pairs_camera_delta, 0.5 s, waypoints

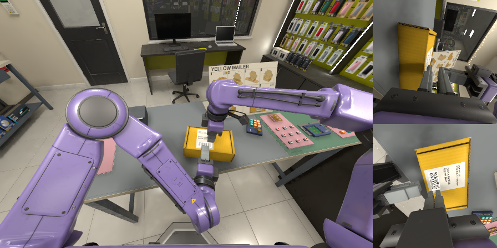R 101 58 507, 0 69 72, 14 -71 69, 6. L 73 106 494, 15 -61 78, 2 -79 -61, 16. Base. Head 0 46. Camera 530, 0 -70 -72

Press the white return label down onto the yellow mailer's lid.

R: position x=+128 y=-27 z=-46 rotation rx=+0.1 ry=-0.1 rz=+0.1 grip=+54 | L: position x=-2 y=-28 z=-26 rotation rx=-20.9 ry=-2.7 rz=+2.0 grip=+44 | base forward=+0 left=+0 turn_left=+0.0
